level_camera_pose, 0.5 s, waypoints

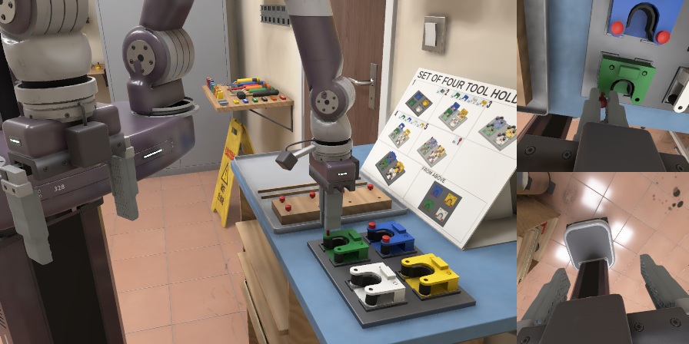R -190 215 408, 0 100 0, -59 0 -81, 94. L 115 377 707, 0 100 0, 23 0 -97, 11. Base. Camera 444, -2 37 93, 100 4 0
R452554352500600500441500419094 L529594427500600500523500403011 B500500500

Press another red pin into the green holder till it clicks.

L528598427501600500523499403000
